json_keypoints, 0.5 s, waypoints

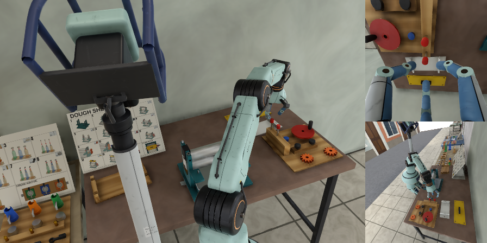R 485 -485 179, 17 -7 -98, 48 88 2, 48, tips 0 -32 146, 28 16 147, -28 16 146. Base. Camera -534 196 978, 80 -19 -57, -29 -95 -10
{"arm": {"points": [464.4, -477.2, 296.6, 468.6, -515.2, 177.8, 501.4, -455.2, 179.5], "thumb": [0.0, -32.1, 146.4], "index": [27.9, 16.3, 146.7], "middle": [-27.8, 16.2, 146.3]}, "base": [0.0, 0.0, 0.000]}

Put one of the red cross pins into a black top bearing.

{"arm": {"points": [465.5, -481.4, 274.8, 472.0, -515.4, 156.2, 500.4, -463.7, 157.5], "thumb": [0.0, -28.1, 146.4], "index": [23.9, 13.3, 146.7], "middle": [-23.8, 14.2, 146.3]}}
